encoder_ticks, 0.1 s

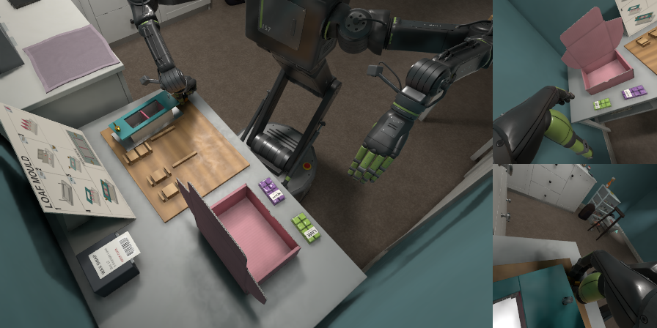R joints 84 39 -112 103 98 -99 -150, 341 -237 26, 0 0 -100, -82 -57 0, 13, tips 15 34 125, 24 62 126, 7 62 125, -10 40 66, -21 39 60. L joints 59 112 -44 123 97 -62 18, 345 441 289, 0 0 -100, -100 0 0, 96, tips 15 12 123, 21 -106 124, 4 -106 125, -13 -107 122, -28 -104 102. Torso joints 415. Base. Camera 874 468 942, -43 -31 -85, -63 78 3
3009,2493,777,3224,3166,925,340,13,15,34,125,24,62,126,7,62,125,-10,40,66,-21,39,60,2721,3321,1544,3442,3157,1338,2258,96,15,12,123,21,-106,124,4,-106,125,-13,-107,122,-28,-104,102,415,0,0,2048

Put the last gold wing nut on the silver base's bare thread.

3009,2493,777,3225,3166,925,340,0,15,38,124,24,56,126,7,57,125,-10,40,66,-21,39,60,2721,3321,1544,3442,3157,1338,2258,96,15,12,123,21,-106,124,4,-106,125,-13,-107,122,-28,-104,102,415,0,0,2048
